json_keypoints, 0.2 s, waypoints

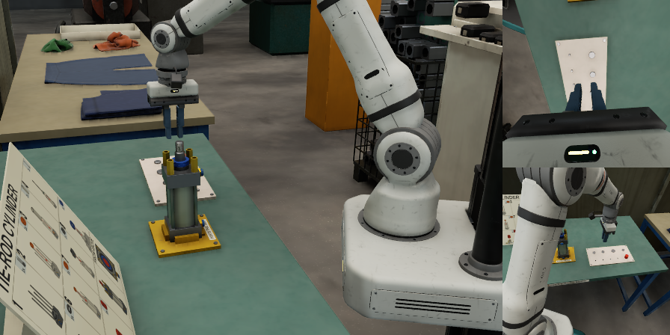R 575 -151 145, 1 1 -100, 89 45 1, 16. Base. Camera 229 1040 573, 12 -91 -39, -99 -14 1
{"arm": {"points": [574.1, -152.0, 265.4, 558.7, -158.8, 145.2, 591.0, -142.4, 145.6]}, "base": [0.0, 0.0, 0.000]}

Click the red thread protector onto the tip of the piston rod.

{"arm": {"points": [584.7, -202.7, 241.0, 570.4, -212.1, 120.9, 600.2, -191.6, 121.2]}}
